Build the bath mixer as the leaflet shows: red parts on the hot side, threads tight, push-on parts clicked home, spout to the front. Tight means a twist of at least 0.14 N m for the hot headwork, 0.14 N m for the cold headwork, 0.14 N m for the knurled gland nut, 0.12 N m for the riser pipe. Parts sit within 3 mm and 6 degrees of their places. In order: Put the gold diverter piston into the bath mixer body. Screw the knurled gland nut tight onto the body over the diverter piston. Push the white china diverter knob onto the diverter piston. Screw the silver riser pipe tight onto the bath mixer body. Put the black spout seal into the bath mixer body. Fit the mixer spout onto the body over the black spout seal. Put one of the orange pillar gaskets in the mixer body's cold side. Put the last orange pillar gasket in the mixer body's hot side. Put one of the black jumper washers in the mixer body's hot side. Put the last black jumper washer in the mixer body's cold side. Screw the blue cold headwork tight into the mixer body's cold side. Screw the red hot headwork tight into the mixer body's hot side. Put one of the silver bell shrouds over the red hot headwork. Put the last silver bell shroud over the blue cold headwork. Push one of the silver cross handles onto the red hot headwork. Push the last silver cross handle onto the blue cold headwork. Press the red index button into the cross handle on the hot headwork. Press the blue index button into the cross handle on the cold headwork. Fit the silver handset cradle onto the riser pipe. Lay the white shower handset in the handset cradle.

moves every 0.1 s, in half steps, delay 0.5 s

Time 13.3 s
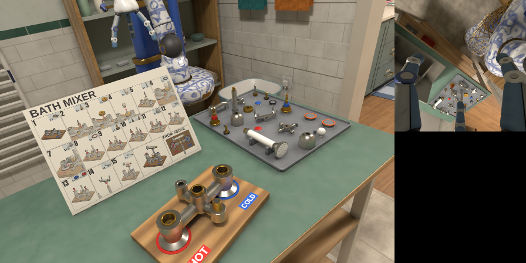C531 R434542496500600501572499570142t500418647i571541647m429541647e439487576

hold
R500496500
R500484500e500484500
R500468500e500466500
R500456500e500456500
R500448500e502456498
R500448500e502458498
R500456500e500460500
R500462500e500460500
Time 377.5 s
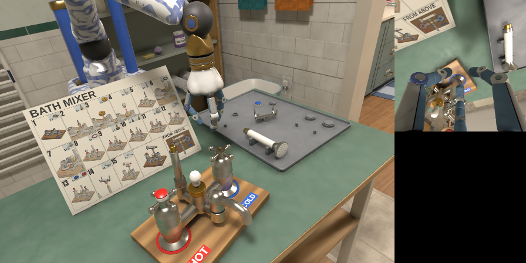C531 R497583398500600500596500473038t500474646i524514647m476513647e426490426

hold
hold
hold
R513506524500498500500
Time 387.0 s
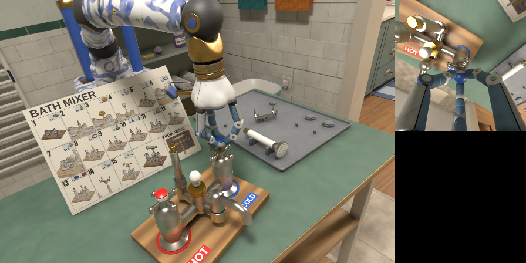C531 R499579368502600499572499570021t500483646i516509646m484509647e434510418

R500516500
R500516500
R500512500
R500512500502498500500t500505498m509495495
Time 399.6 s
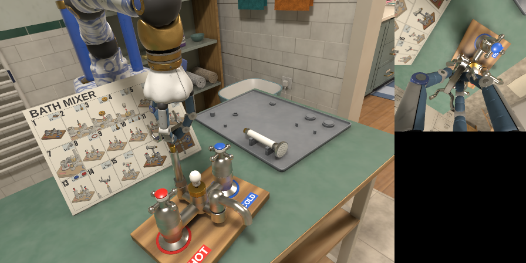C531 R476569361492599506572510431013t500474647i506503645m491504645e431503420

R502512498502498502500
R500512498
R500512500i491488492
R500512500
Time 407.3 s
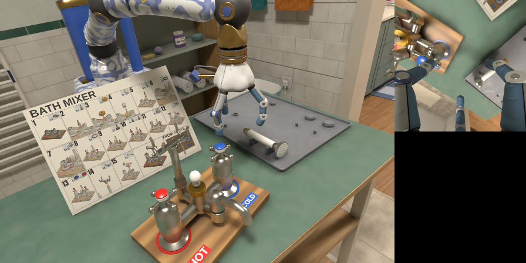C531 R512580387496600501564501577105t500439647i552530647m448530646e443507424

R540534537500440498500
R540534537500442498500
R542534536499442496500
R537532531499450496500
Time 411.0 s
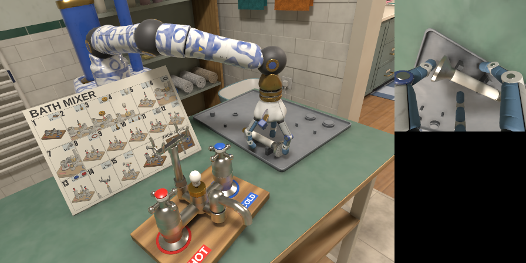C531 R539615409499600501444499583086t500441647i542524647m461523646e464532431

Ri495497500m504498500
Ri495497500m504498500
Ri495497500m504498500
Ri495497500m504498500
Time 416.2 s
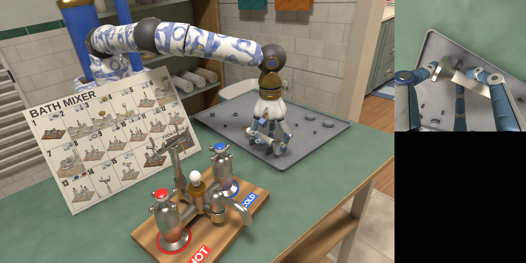C531 R539613409499600501444499583044t500448646i518510646m485509646e463531431

R498498500
hold
hold
R489476488500506500500
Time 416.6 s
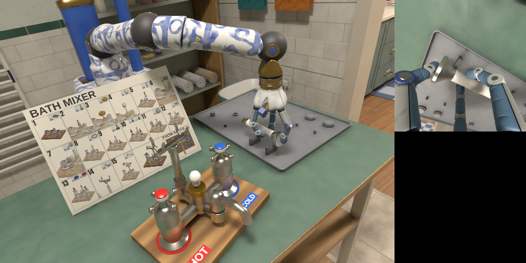C531 R539606409499600501444499583044t500449646i518511646m485509646e462528430

R476454472502516500500
R457438450502528500500m520492489
R443436434500536500500
R437436425500540500500
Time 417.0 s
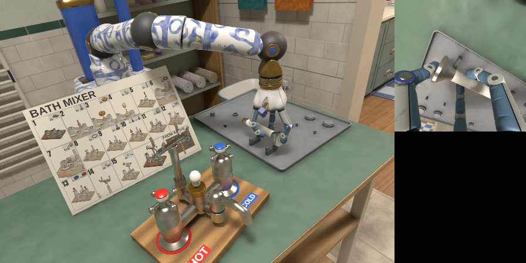C531 R538606409499600501444499583044t500449646i518511646m485509646e462528430

R435436424502542500500
R433436424502542500500
R431436424502542500500
R431436424500542502500e465484489
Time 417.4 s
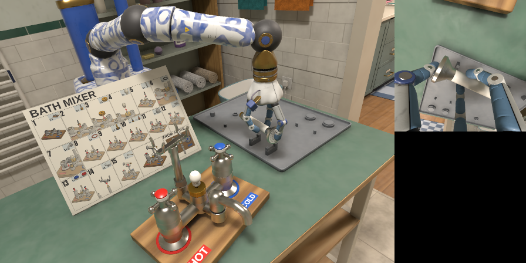C531 R532596402500600501457499590044t500449646i518511646m485509646e457522427

R430438427500542502500e469490488
R427438432502542502500
R423436436502542500500
R419438443500542500500
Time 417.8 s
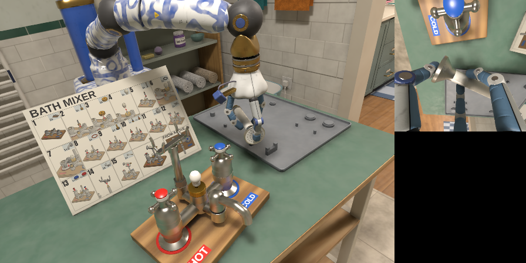C531 R518583385501600501487499599044t500449646i518511646m485509646e447514423

R416438450500542502500
R408440460502540502500
R403448467502540500500
R407476474500538500500
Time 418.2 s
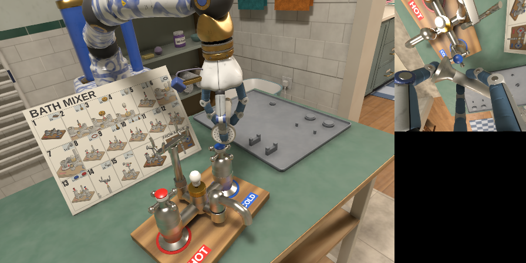C531 R502569370501600502520498598044t500449646i518511646m485509646e439511420

R416506479500534502500
R449534488502520502500i479491489m521492489e453500489
R483546495
R500532500
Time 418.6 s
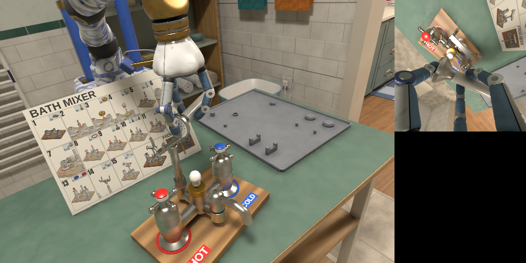C531 R483557360502600502549497587044t500449646i518511646m485509646e430505419

R500510502
hold
R500498500
hold
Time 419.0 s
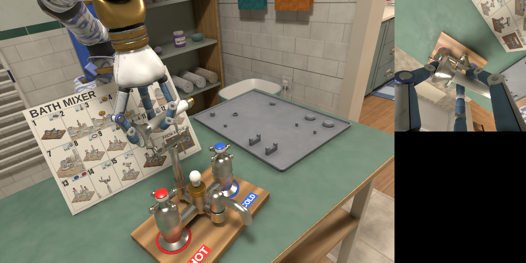C531 R469560356502600502565497576044t500449646i518511646m485509646e417501418

R502502502498502502500
R504506501497504505500
R502510500
R500512500
R498512500t500513499m522493488
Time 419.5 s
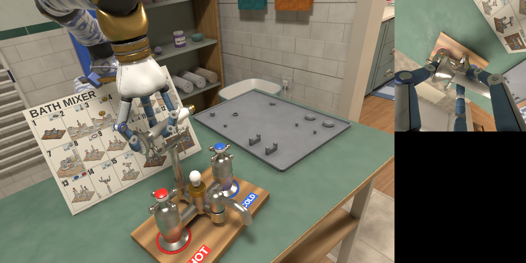C531 R469563356502600503565497576044t500449646i518511646m485510646e416502417

R500510500
R500510500
R500512500
R498514500
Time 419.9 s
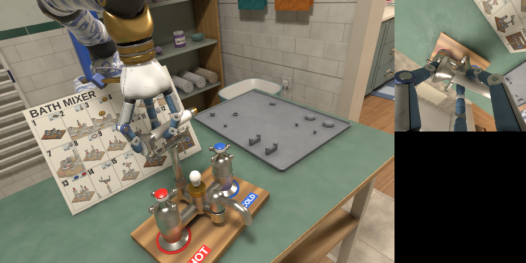C531 R469564356500600501567499575044t500449646i517511646m485510646e417502417

R498514500
R500510500
R500506502
R500502502
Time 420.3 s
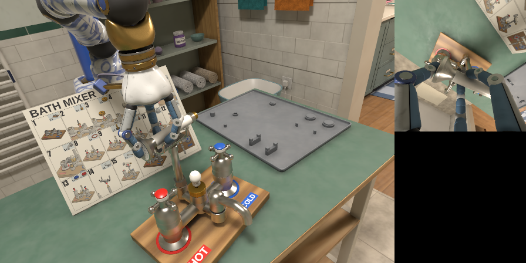C531 R469567356500600501567499575044t500450646i518511646m485510646e416503417

hold
hold
R500500500t500507500i489495496m511496495
Rt500500499i499500500m501500500
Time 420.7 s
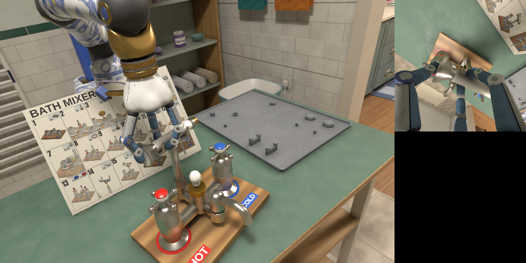C531 R469570356500600501567499575044t500450646i518511646m485510646e416503416

Rt500499500i501500500m499500500
Rt500498500i501501500m499501500
Rt500498500i501501499m499501499
Rt500497500i502502499m498502499
Rt500493500i512507500m488507500
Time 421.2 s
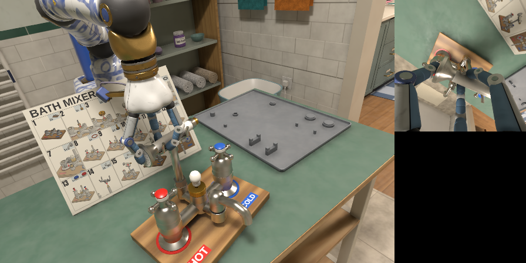C531 R469570356500600501567499575045t500449646i518512646m485510646e416503416

Rt500488500i522512500m478512500
Rt500485500i526515500m471515500
Rt500484500i524513500m473514500
Rt500490500
Rt500497500i508504500m491505500
Rt500502500
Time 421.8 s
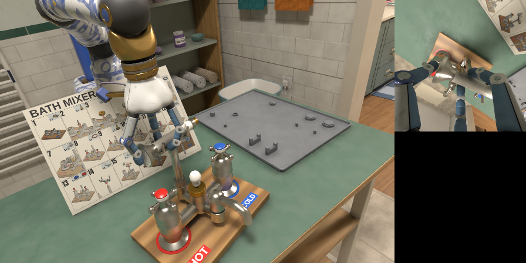C531 R469571356500600501567499575054t500444646i522514646m480513646e416503416

Rt500504500
R500490500t500504500
R500474502t500505500
R500454502t500505500
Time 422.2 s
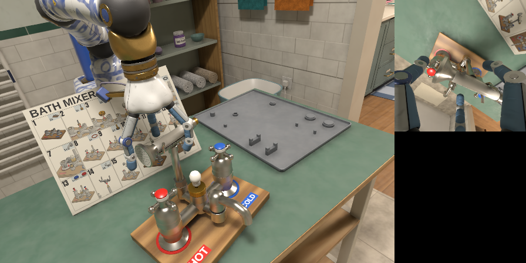C531 R469571356500600501567499575110t500426646i550529647m450529647e416503416

R500432500t500505500
R500418500498500498500t500504500
R500412500t500504500
R498418500498500500500t500504500
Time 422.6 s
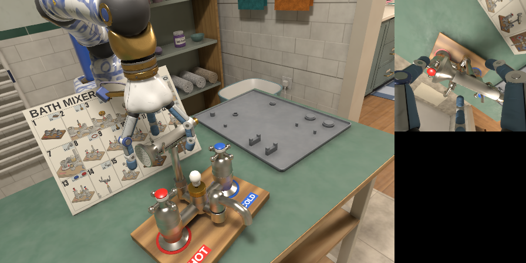C531 R469570356500600501567499575112t500430646i553530647m447530647e416503416

R500434500498500500500
R500458502
R500482502
R500496500
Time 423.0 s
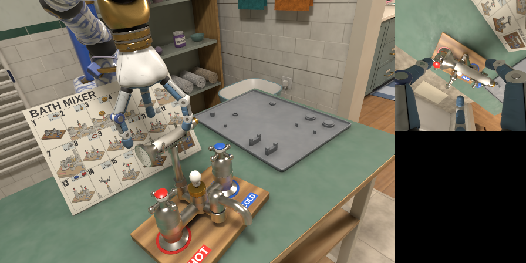C531 R469556356500600500567499575108t500435646i553530647m447530647e418499419

hold
hold
hold
hold
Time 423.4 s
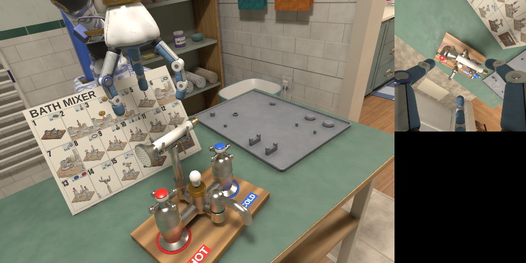C531 R469542356501600499567500575106t500439646i553530647m447530647e422497421

hold
hold
hold
hold
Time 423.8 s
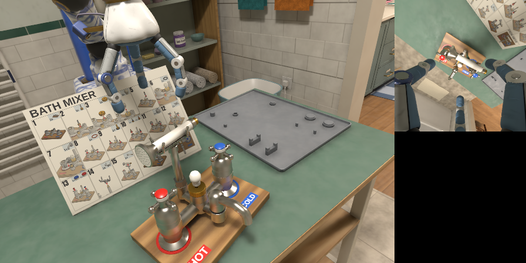C531 R469542356501600499567500575106t500439646i553530647m447530647e423497421

hold
hold
hold
hold
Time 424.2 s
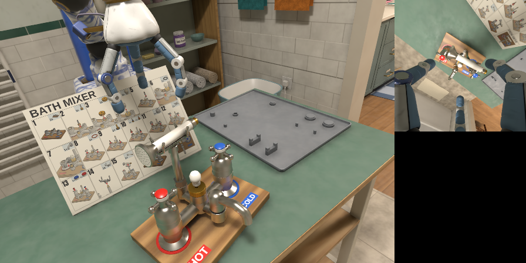C531 R469542356501600499567500575106t500439646i553530647m447530647e423497421

hold
hold
hold
hold
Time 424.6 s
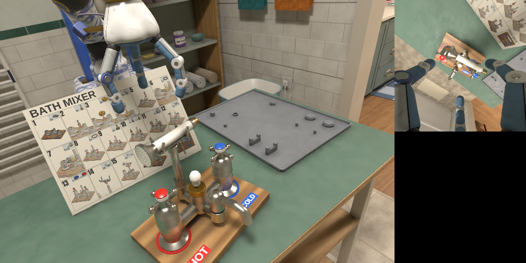C531 R469542356501600499567500575106t500439646i553530647m447530647e423497421

done
